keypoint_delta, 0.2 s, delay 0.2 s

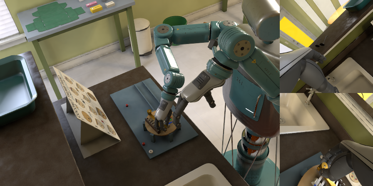R -19 1025 859, 0 100 0, -68 0 -74, 11, tips 13 32 124, 24 58 125, 5 59 125. L 74 612 552, 0 100 0, 89 0 45, 96, tips 15 12 123, 21 -106 124, 4 -106 125. Base. Camera 1137, -9 68 73, 99 13 0

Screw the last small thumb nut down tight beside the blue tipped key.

R500501501498500477500500521t507522492i498489496m500489495 L499500500 B500500500
